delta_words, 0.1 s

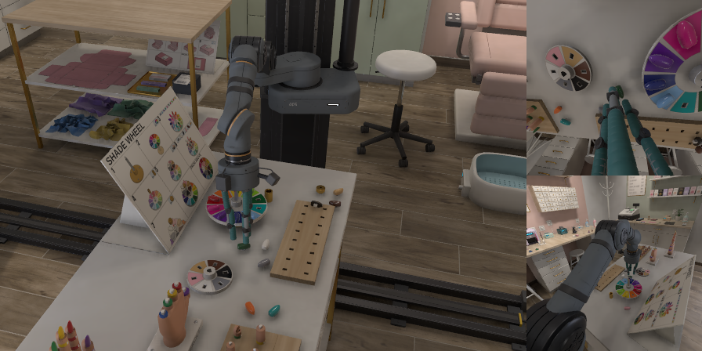R -44 929 1083, 5 97 -25, -41 24 88, 31. Base. Camera 985, 1 57 82, 100 -1 0

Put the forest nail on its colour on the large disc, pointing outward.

R left 3 down 6 away 2 tipaway 10 ccw 10 tipleft 4 B500500500
